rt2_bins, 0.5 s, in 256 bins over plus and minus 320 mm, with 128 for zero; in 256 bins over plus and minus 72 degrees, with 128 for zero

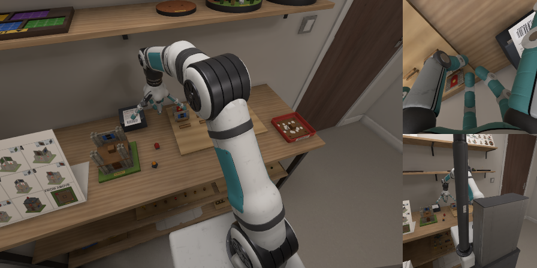R 678 158 153, 9 6 -99, 100 2 9, 19, tips 0 -18 147, 113 -37 129, 10 14 147, -10 14 147, -112 -36 130. Base. Head -18 49. Camera 16 164 716, 62 -20 -76, -30 -95 0

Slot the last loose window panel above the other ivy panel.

0 140 90 110 123 127 127 224 128 128 128 128 128 128 128 128 128 128 128 128 128 128 128 128 128 128 128 128
